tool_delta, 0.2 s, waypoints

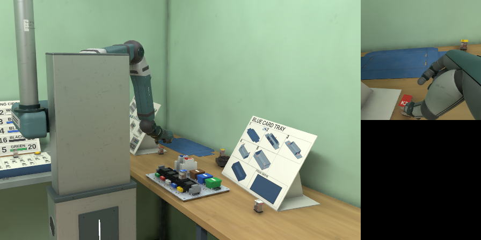R -84 477 1869, -21 67 71, 96 0 29, 24, tips 15 19 124, 15 74 125, 6 43 74. Base. Camera 556, 0 19 98, 100 -2 0

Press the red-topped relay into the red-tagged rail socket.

R501499529503499498499t500499500i500501500m500500500
